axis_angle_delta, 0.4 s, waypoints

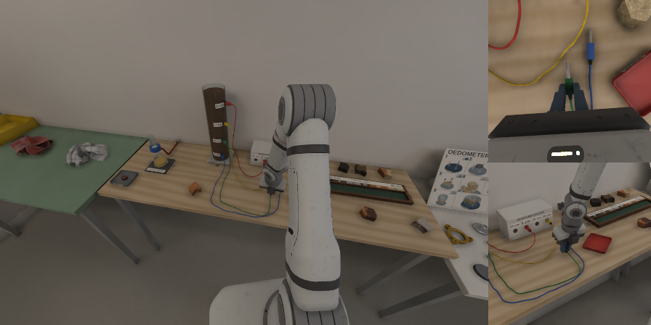R 560 -68 37, 27 -11 -96, -39 -92 0, 14. Camera 7 139 755, 73 -10 -67, -13 -99 0

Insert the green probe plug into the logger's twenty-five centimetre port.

position: 5.0 2.4 3.4; rotation: -0.02 -0.02 1.00 1.8; gripper: 0.0
